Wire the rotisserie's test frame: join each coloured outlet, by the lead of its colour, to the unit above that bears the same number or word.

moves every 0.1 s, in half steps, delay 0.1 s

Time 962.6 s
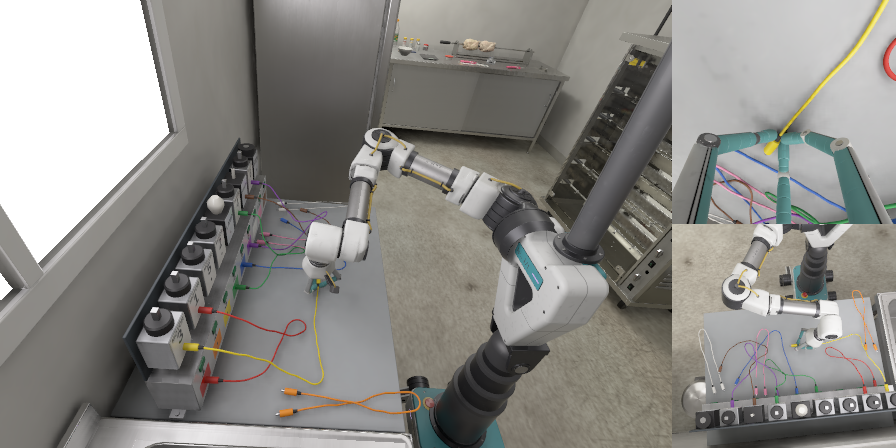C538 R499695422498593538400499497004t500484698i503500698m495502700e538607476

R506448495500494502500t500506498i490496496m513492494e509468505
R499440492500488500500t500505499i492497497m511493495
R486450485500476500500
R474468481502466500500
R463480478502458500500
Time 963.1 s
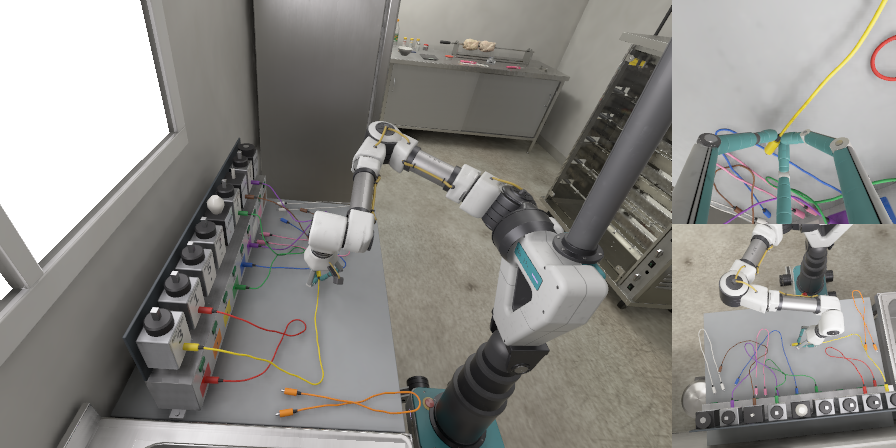C538 R498686421495593537400498490004t500483699i503499698m495503700e539601477

R457486477502454500500
R457488477500454502500
R457490477500454502500
R459490474500454502500
R463492472500454502500
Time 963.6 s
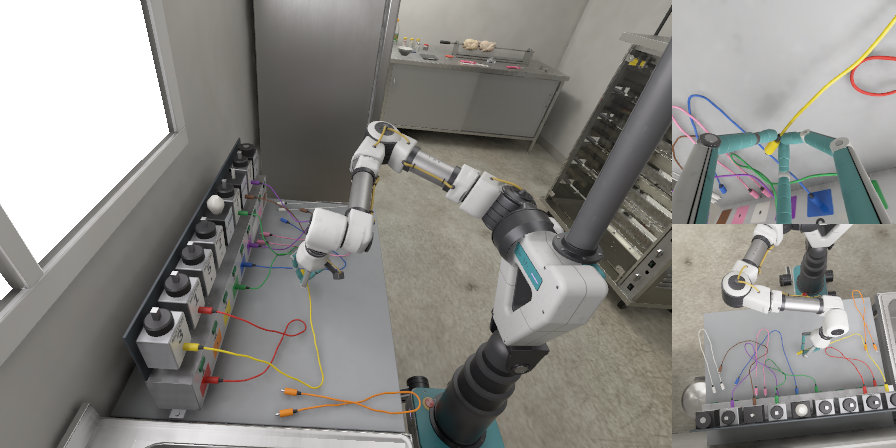C538 R488683416483592534409498458004t500483699i503499698m495503700e538601475

R466496466500454502500e498502496
R471498461500454502500e495502491
R473500457500454502500e495500491
R475502457500454502500
R475502457500454502500
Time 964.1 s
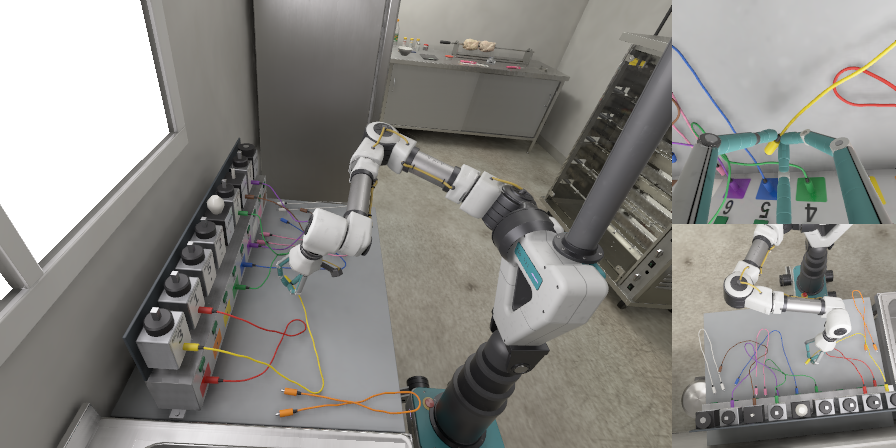C538 R480682409471592526429498429004t500483699i503499698m495503700e537601473

R475502457500454500500
R477502456500454500500
R477502456500454500500
R481500454500454502500
R484498451500454502500
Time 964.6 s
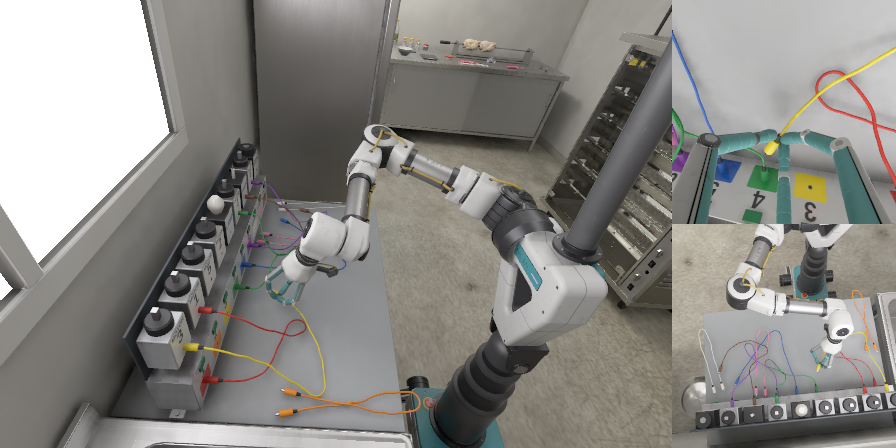C538 R474684399464592515458498409004t500483699i503499698m495503700e536603471

R488498449500454502500e495504491
R488498451500456502500e495500489
R483504456500460502500
R476508463500466500500
R471514475500478500500
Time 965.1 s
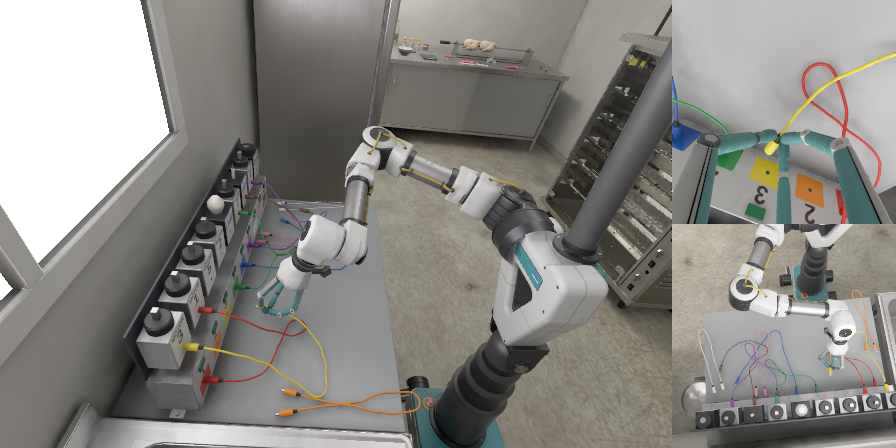C538 R470684388460592502490498400004t500483699i503499698m495503700e535603469

R470514487500488500500
R481510494
hold
hold
hold
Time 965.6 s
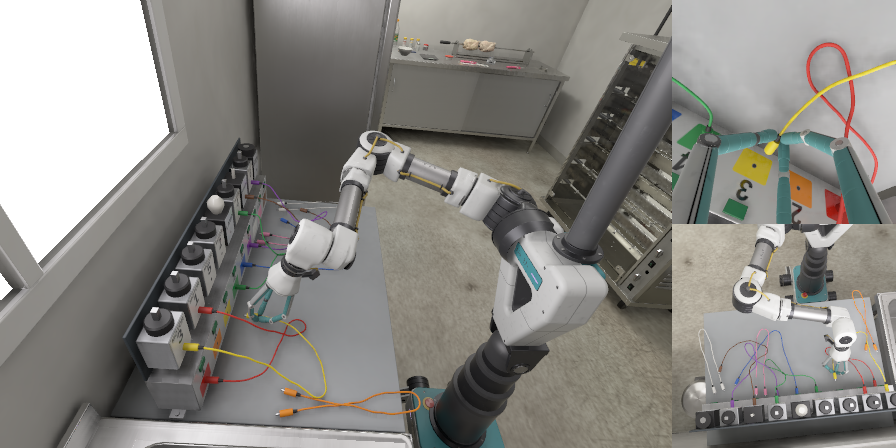C538 R464687384461592498501498400004t500483699i503499698m495503700e533606467

R482496500500504500500t500507498i490497496m513493494
R460494503500506498500i489496496m514492494
R452494501
R460496501t500508498
R472496499
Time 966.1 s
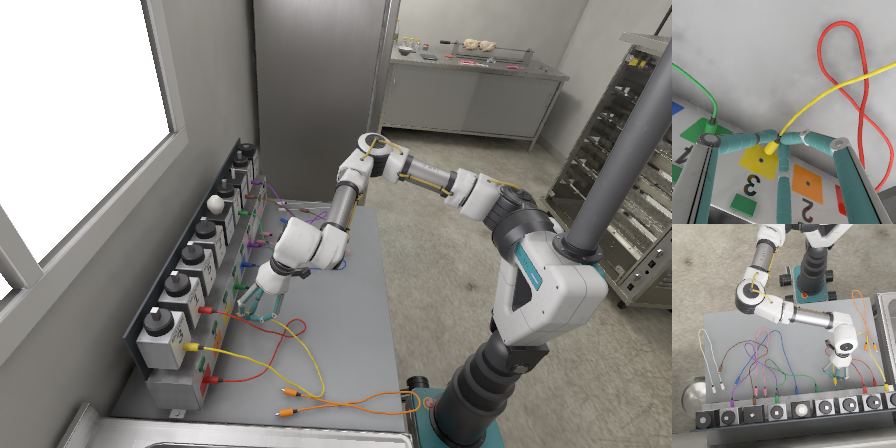C538 R458687385462592499498498400004t500484699i503499698m496503700e532606464

R480496498
R484496500
R486498500
R486496500
R484496498
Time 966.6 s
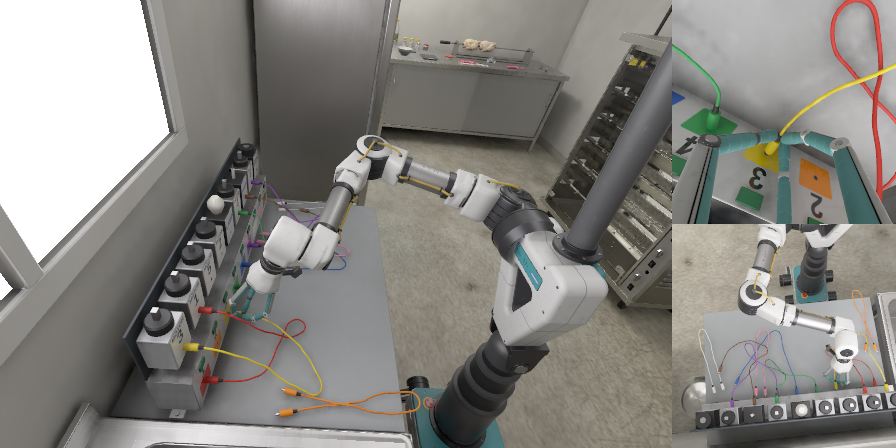C538 R454686385462592499498498400003t500484699i504499698m496503700e531607462

R478496498t500509497i486495495m515490493
R472496499t500511497i485494494m517490492
R474496501t500512496i483493492m518489491
R482496500
R498496498e500494500
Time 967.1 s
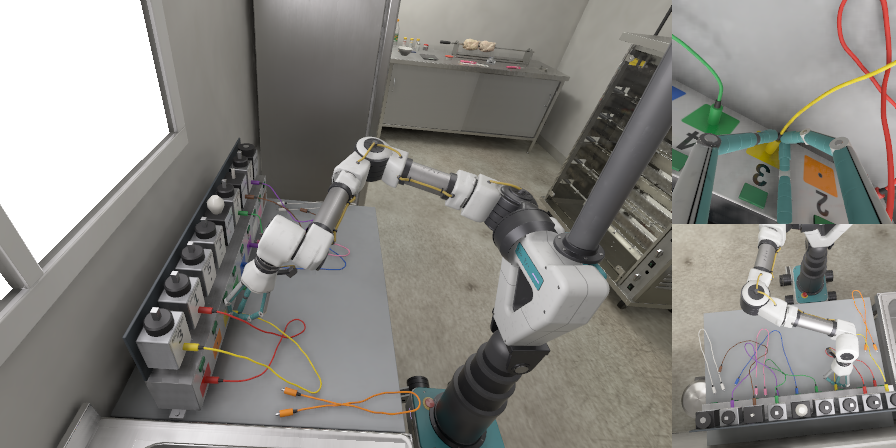C538 R451686385462593499498498400003t500484698i504499699m497503700e530607460

R510496497
R512496497
hold
Rt500507498i488496496m513492494
Rt500508498i487495495m515491493
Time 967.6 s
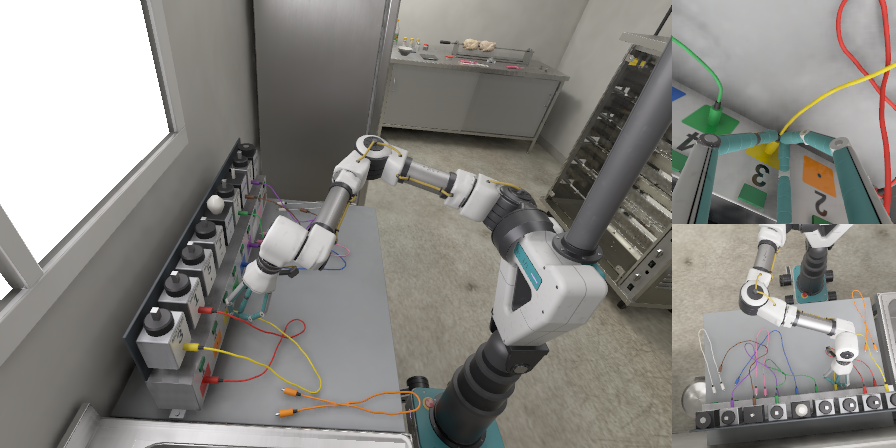C538 R452686385461592499498498400003t500484698i504499698m497502700e531606461

Rt500510497i485494494m517490492
Rt500495499i504505500m496502499
Rt500497499
Rt500497499i504505501m496502500
Rt500493501i503503501m497502501
Rt500493502i502502501
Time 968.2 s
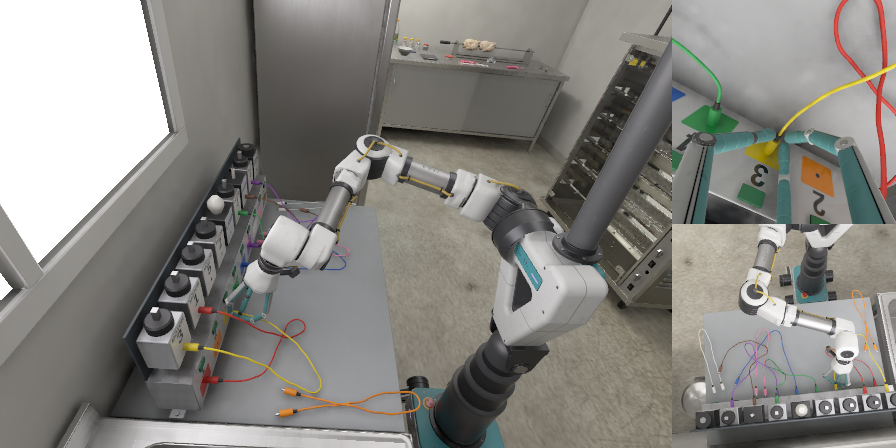C538 R452686385461592499498498400012t500480697i508504699m493505699e531606461

hold
Rt500498501m499500500
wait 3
R508486497
R518474496
R539452492
